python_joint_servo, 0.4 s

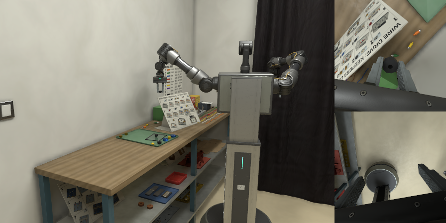R joints 123 28 -123 90 -74 29 148, 567 -274 256, 0 0 -100, 0 -100 0, 110. L joints 5 129 -22 99 -69 36 103, 305 658 306, 0 -1 -100, -12 99 -1, 29. Torso joints 762. Base. Camera -1925 127 612, 96 20 -20, 21 -98 0
right.servo_j([2.151, 0.487, -2.141, 1.579, -1.294, 0.503, 2.586])
right.gripper.move(0.110)
left.servo_j([0.094, 2.249, -0.380, 1.721, -1.200, 0.634, 1.797])
left.gripper.move(0.029)
torso.move(0.762)
base.move(0.000, 0.000, 0.000)

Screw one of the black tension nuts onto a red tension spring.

right.servo_j([2.152, 0.491, -2.144, 1.576, -1.295, 0.505, 2.578])
left.servo_j([0.088, 2.251, -0.371, 1.724, -1.200, 0.633, 1.804])
left.gripper.move(0.000)
base.move(0.089, -0.010, -0.224)
